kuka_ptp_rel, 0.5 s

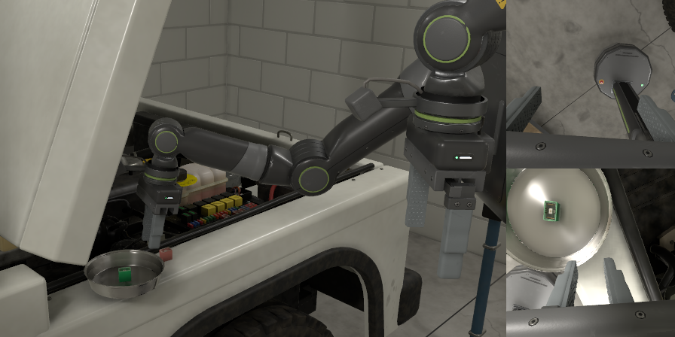R joints 46 11 61 15 -97 -20, 676 -234 70, 15 6 -99, 45 -89 2, 29. L joints -2 145 140 131 -50 35, 311 320 334, 0 0 -100, 0 -100 0, 110. Torso joints 927. Camera 521 911 607, -4 -95 -32, -100 3 3

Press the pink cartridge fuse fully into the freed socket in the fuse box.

R: PTP_REL {A1 0.57, A2 3.37, A3 -2.99, A4 0.13, A5 -6.18, A6 -12.10}
L: PTP_REL {A1 0.00, A2 0.06, A3 0.01, A4 0.04, A5 0.04, A6 -0.02}
